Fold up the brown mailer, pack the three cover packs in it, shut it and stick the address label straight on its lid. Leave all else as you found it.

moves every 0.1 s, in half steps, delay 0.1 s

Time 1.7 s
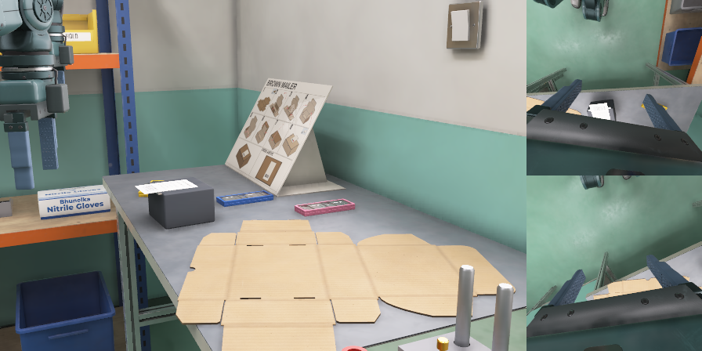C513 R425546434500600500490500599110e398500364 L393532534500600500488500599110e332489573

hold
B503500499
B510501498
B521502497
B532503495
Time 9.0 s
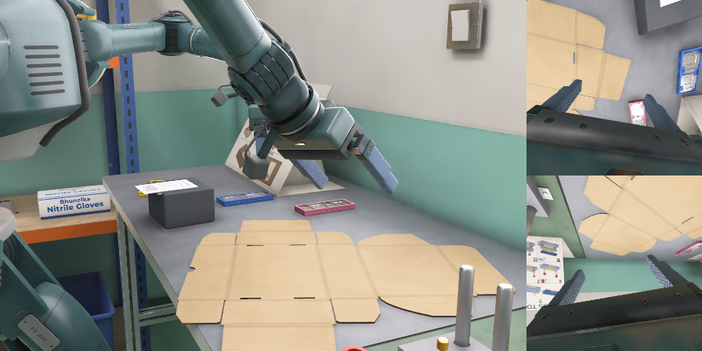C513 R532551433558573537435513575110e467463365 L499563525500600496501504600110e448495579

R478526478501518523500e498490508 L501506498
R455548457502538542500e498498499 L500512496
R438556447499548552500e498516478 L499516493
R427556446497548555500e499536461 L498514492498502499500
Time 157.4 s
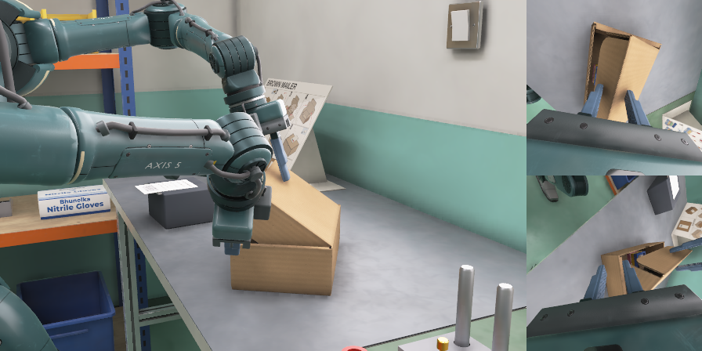C513 R488571438493574567506434575030e438518350 L504560482531595494594469484040e451492548

R490484490477514476500 L490528501496500475500
R490484490477512476500e493454484 L492530502496500475500
R488484489479512477500e496456491 L493526501496500479508
R488486489479514477500 L495516502499500497500
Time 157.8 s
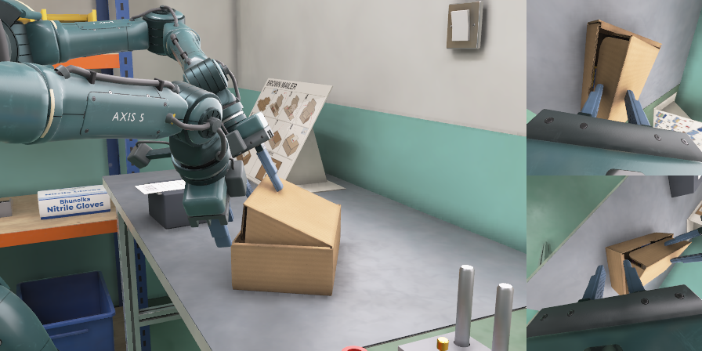C513 R486567435514584553502446584033e436509346 L502565482548587491586451486040e449495553

R488488489477514476503 L495506502504500514514
R491486488477514476500 L493500501506502522500
R491486488476514477504 L490498501505502524508
R489486487476514477500 L490498501504502525500
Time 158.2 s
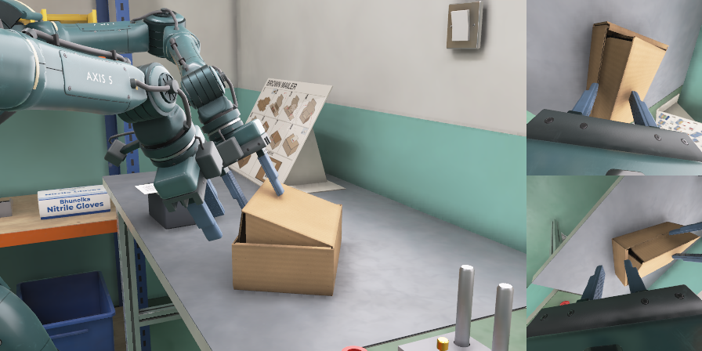C513 R484564433534587536503461592036e435502345 L500568482544590492588456485056e449495552

R490486490474512476500 L490500501504502525506
R490488490474514476500 L490500501504502525500e509494484
R491488488476514477500 L490502501503500523500e507490483
R489486487476514477500 L493504501501500514500e505498491
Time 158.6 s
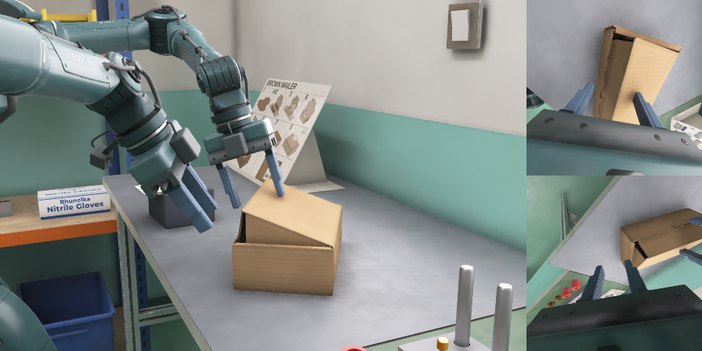C513 R482561430552584516507478597037e439499349 L498567483527596495595473482071e451494549

R489486487475514479503 L496502500502500505500
R490484490473514478500
R490490490475514479500
R495492493484508487500
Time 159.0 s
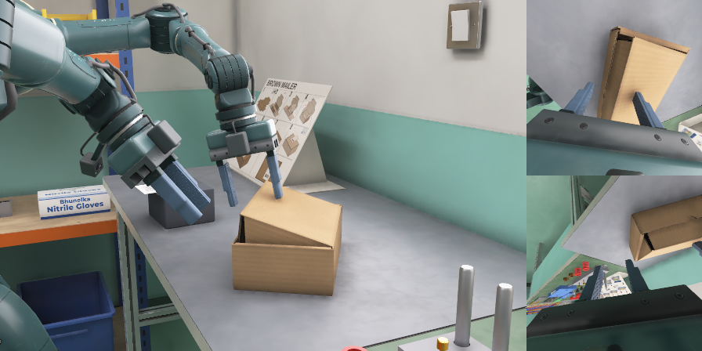C513 R479557428566575495514494599040e445497357 L497567483520598496596479482070e452494548

hold
hold
hold
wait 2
L497510501501500503500
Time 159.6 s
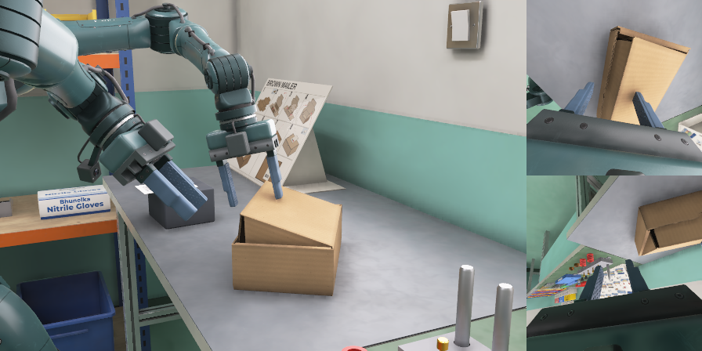C513 R479556427570571488518500598040e447497361 L497567483520598496596479482070e452494548

L496520503502500505500
L496526503
L496526503500500504500
L497526501
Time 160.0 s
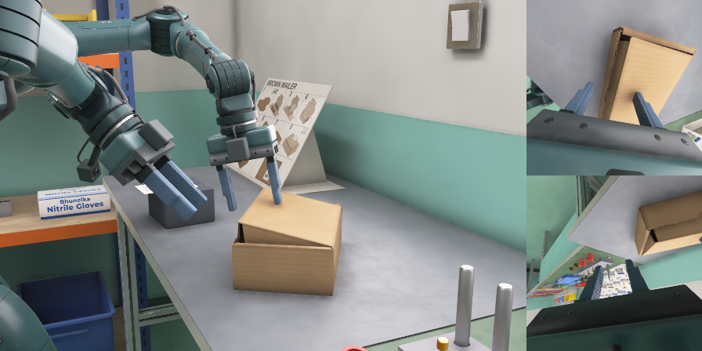C513 R479556427570571488518500598040e447497361 L497570483518598496597481482070e452495547

L497528501
L500526500
L500522500
L500514500
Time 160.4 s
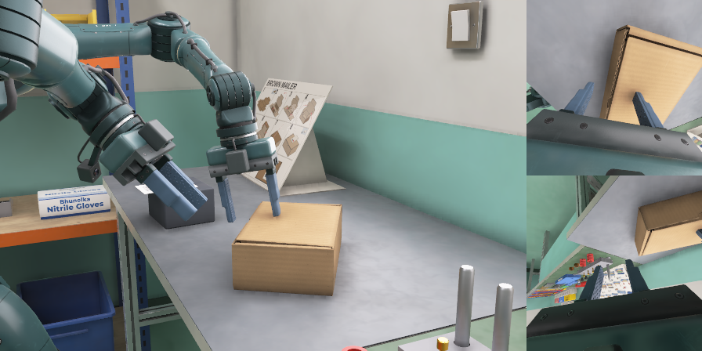C513 R479556427570571488518500598040e447497361 L496575483517598496597482482070e452498547

L500508500
hold
hold
L495462502
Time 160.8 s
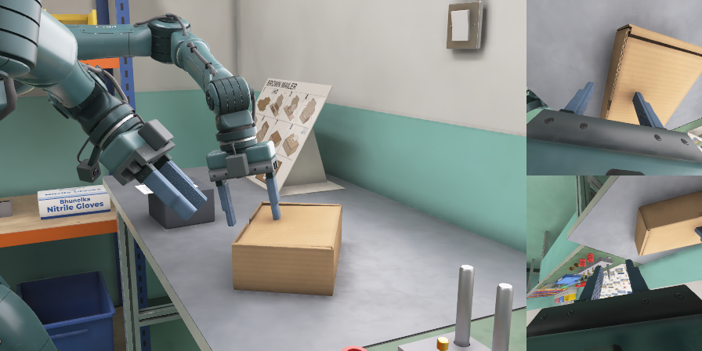C513 R479556427570571488518500598040e447497361 L496576483518598496597482482070e452499547

L489426503501500503500e491460511
L493436501e493460505
Re500496500 L496476500e497486501
L500498500
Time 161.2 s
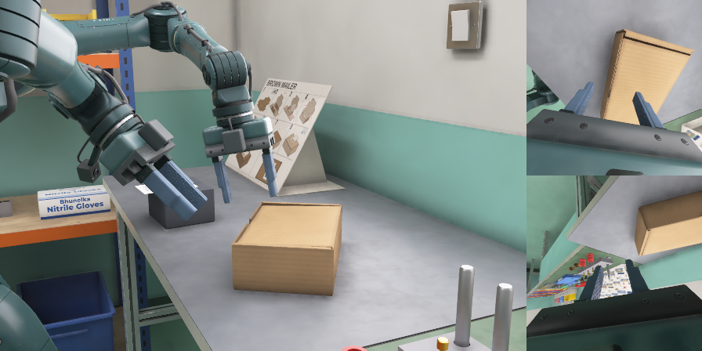C513 R479556427570571488518500598040e447497361 L495566483517598496597482482070e451493548

hold
B499500501
B495496510
B488490525
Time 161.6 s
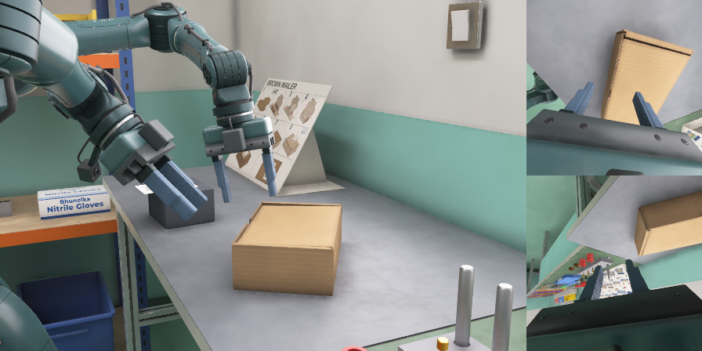C513 R479556427570571488517500599040e447497361 L494566484517599496597483482070e451493548

B479484543
B472478556
B468475565
B468474566
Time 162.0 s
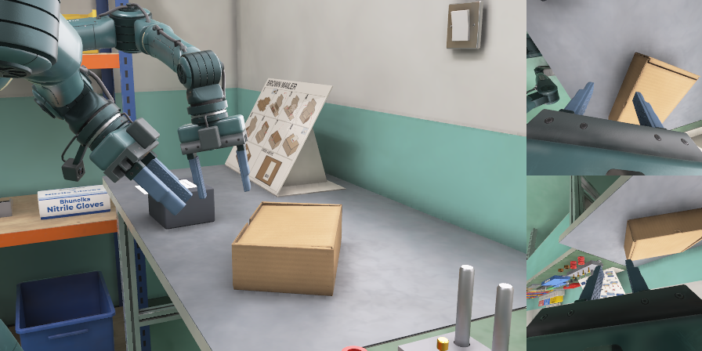C513 R472556435571571497504500600040e450497365 L480566493517599499598483495070e432493551

B470476562
B475479552
B482485538
B491493520
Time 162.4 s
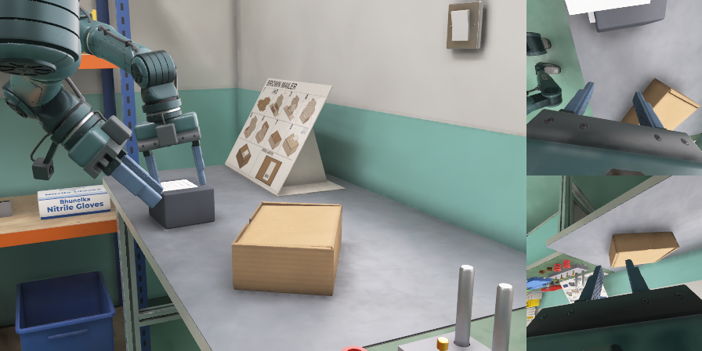C513 R462556443570571510487500599040e452497371 L460566502517598502598483512070e401493551

B498498511
B502497517
B502492534
B502488551
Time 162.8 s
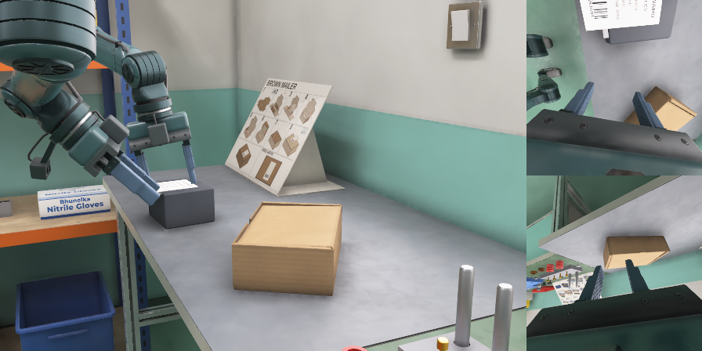C513 R462556447569571513481500598040e454497374 L456566506517598503597483518070e393493550

B502486562
B503485566
B503486565
B503487559
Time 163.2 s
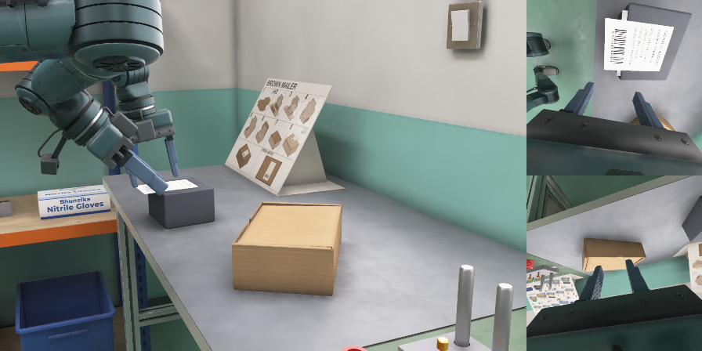C513 R461556462566571526464500593040e466497388 L445566519516598506592483535070e376493552

B502490548
B501493532
B500497515
hold
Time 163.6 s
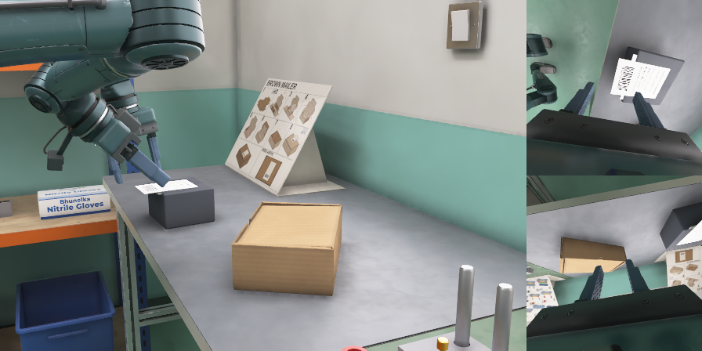C513 R459556473562571534452500588040e475497402 L436566527516598508587483546070e361493551

hold
L496494500512500479492 B500500500
L489488499523500458485
L484486496528500449500
